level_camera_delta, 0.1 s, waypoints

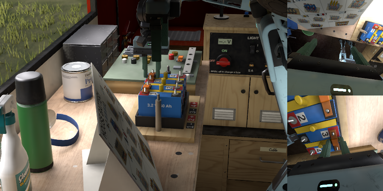R 18 533 1457, 0 100 0, -99 0 15, 29. L 34 324 1060, 0 100 0, 17 0 99, 110. Base. Camera 669, -1 39 92, 100 2 0

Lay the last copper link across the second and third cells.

R500493500501501499500 L500500500500500500500 B500500500
